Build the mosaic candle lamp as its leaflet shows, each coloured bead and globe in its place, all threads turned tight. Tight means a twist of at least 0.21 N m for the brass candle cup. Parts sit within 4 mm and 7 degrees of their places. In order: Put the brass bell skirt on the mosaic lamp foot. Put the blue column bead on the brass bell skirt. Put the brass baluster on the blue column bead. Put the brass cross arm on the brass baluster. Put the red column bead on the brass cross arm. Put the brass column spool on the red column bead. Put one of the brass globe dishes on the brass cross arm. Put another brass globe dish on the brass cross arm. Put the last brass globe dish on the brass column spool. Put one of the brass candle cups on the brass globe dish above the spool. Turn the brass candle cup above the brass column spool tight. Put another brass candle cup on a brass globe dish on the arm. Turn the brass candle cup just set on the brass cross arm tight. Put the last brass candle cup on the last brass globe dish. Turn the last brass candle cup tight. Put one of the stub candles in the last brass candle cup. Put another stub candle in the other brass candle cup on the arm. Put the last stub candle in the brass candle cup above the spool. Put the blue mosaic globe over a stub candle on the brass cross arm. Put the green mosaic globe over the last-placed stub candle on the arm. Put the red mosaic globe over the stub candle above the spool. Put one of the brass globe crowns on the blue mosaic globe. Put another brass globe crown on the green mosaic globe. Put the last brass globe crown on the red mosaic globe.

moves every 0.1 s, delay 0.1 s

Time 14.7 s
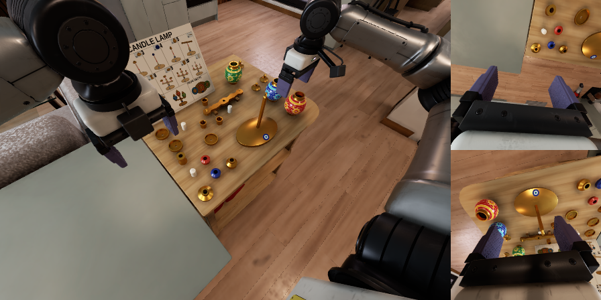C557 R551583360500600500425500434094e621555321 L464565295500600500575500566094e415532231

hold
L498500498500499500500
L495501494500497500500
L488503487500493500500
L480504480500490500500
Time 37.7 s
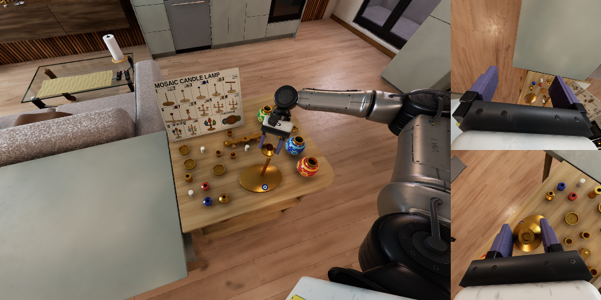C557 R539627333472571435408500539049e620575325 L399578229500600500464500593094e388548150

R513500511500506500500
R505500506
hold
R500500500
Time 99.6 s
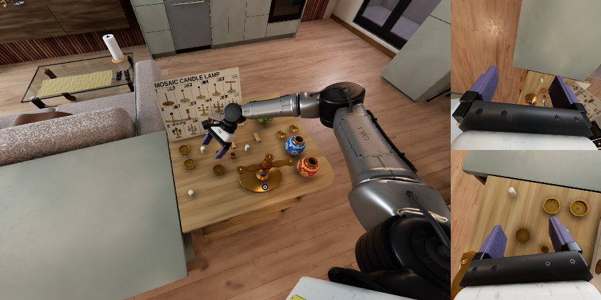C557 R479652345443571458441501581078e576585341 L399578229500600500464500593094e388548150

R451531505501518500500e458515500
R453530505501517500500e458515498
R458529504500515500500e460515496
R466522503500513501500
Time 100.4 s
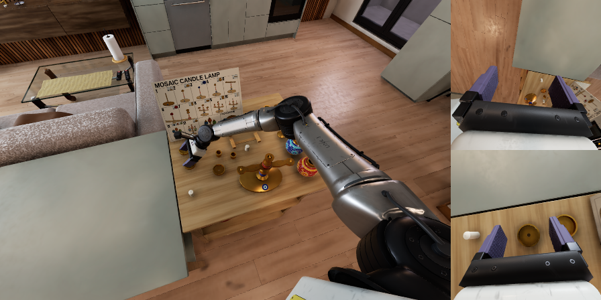C557 R452669348433571479470500595078e551594339 L399578229500600500464500593094e388548150

hold
hold
hold
R500508499
R501516498
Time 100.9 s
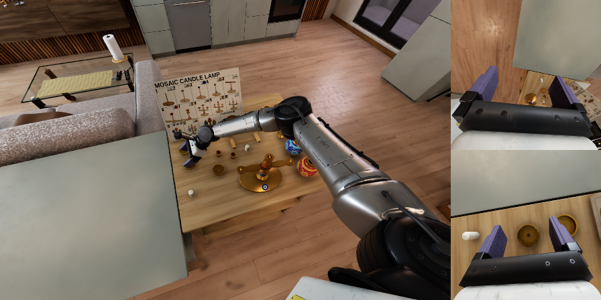C557 R452670348432571479470500595078e551595339 L399578229500600500464500593094e388548150

R501524497
R501527498
R500525499
R500517500
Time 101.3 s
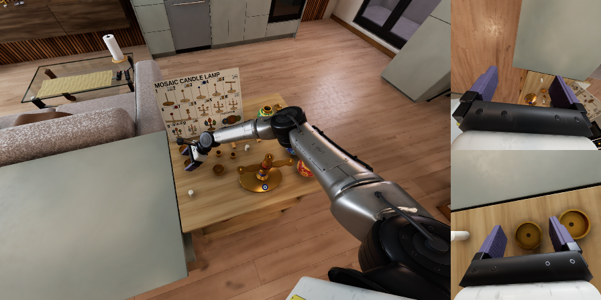C557 R453680347433571479470500595078e549603336 L399578229500600500464500593094e388548150

R500509500
hold
hold
R500499500500500500460
R500500500500500500460
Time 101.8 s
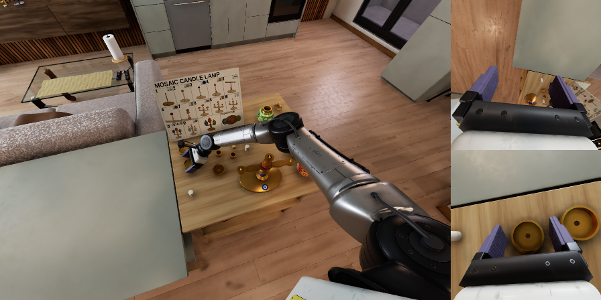C557 R453683347433571479470500595078e549605335 L399578229500600500464500593094e388548150

R500500500500500500460
hold
R500500500500500500460
R500500500500500500460
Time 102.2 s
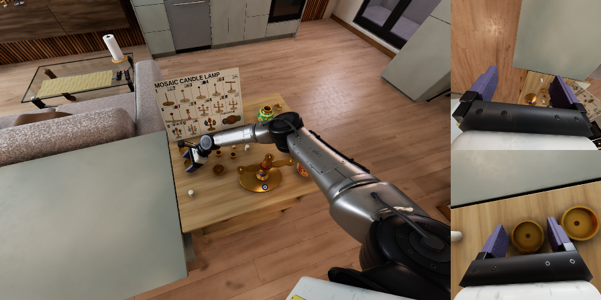C557 R453683347432571479470500595062e549605335 L399578229500600500464500593094e388548150

R501500500500500500460
R500500500500500500490
R500500500500500500490
R500500500500500500490
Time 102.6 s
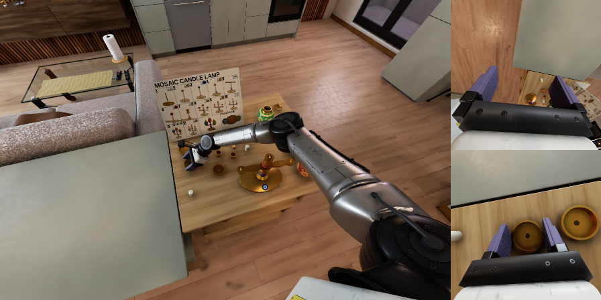C557 R453683347432571479470500595057e549605335 L399578229500600500464500593094e388548150

hold
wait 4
R500491500
R502481501
R509468504
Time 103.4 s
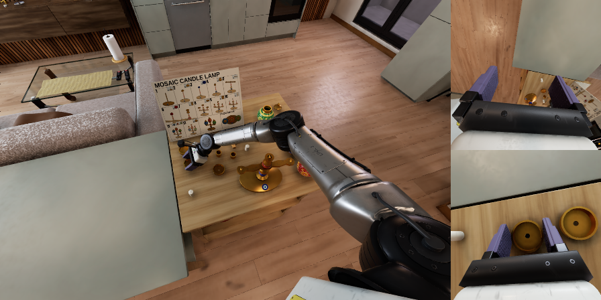C557 R453679347432571479470500595057e550602336 L399578229500600500464500593094e388548150

R519462506e523464514
R534465508e535467512
R545471511
R551477512
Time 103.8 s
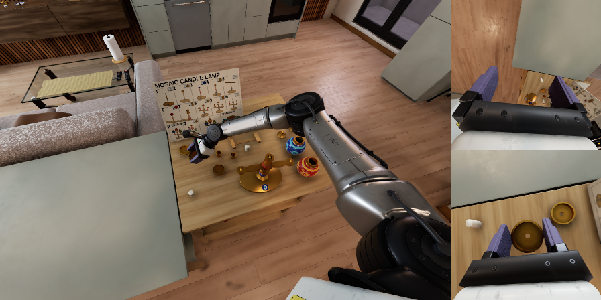C557 R466665350432571479470499595057e565589341 L399578229500600500464500593094e388548150

R551478512
R551478513
R551478513
R552479512
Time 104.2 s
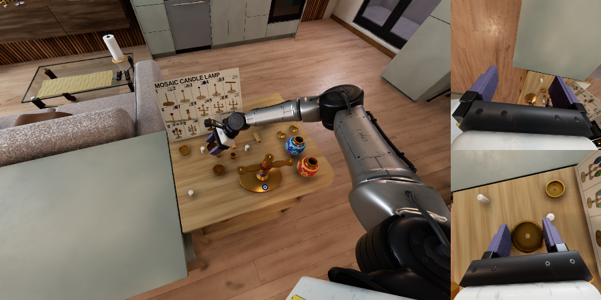C557 R488655356432571479470500595057e586583340 L399578229500600500464500593094e388548150

R553480511e544486488
R554482508
R554483503
R555487497
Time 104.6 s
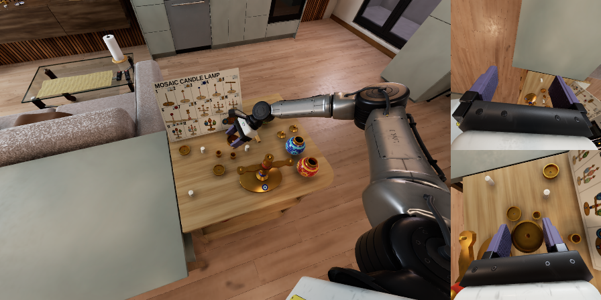C557 R511648359432571479470500595057e606578333 L399579229500600500464500593094e388548150

R555490493
R554494488
R553497484
R553499480
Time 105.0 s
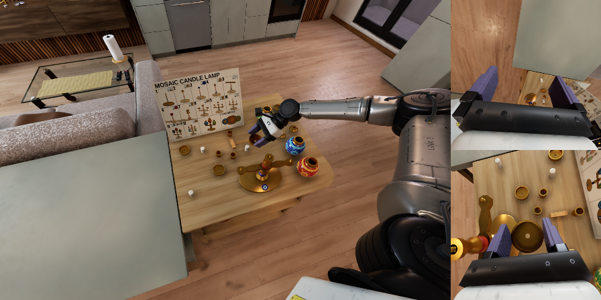C557 R532645356432571479470499595057e620575325 L399579229500600500464500593094e388548150

R553499479
R553500478e532490464
R552500478e531491464
R551500478e528492463
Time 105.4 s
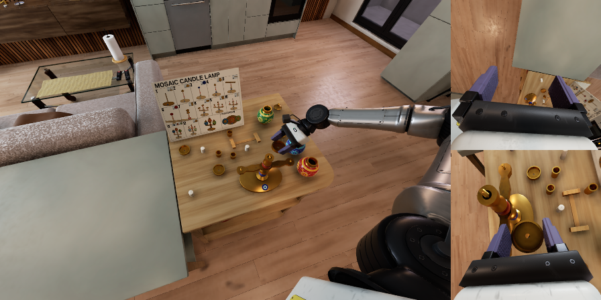C557 R557644345432571479470499595057e639569306 L399578229500600500464500593094e388549150

R548500480e523493466
R537500485
R524500491
R511500496
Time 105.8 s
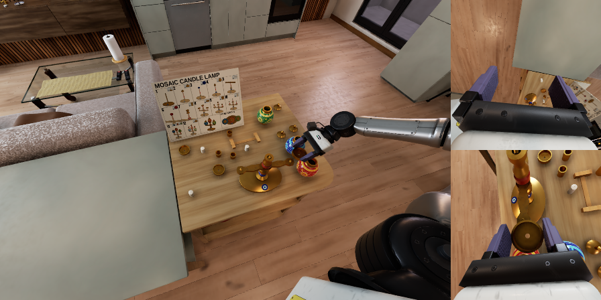C557 R573644339432571479470500595057e646567294 L399579229500600500464500593094e388548150

hold
R500500500
hold
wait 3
R493500498
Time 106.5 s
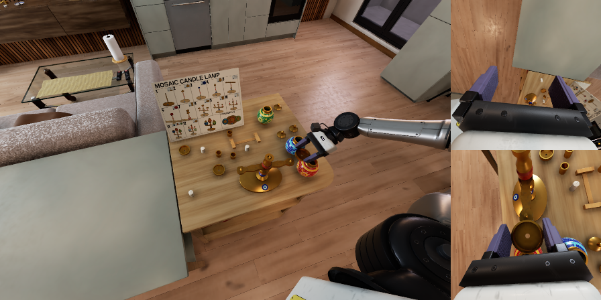C557 R574644339433571479470500595057e647567294 L399579229500600500464500593094e388548150

R486501495
R480502494
R478502494
R483503495
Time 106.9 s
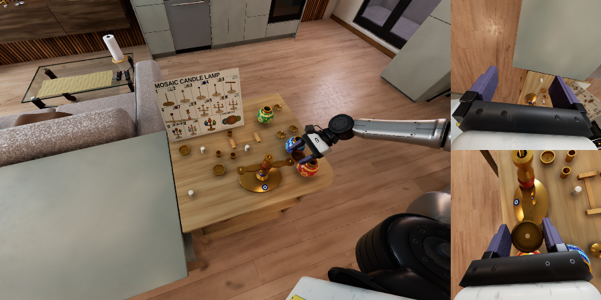C557 R567645336433571479470500595057e645567297 L399579229500600500464500593094e388548150

R489503496
R496504498
R499504500
R500504500
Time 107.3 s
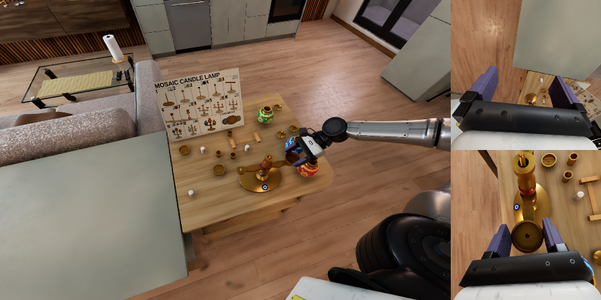C557 R564647335433571479470500595057e644567299 L399579229500600500464500593094e388548150

R500504500
R500505501
R500506501
R500506501
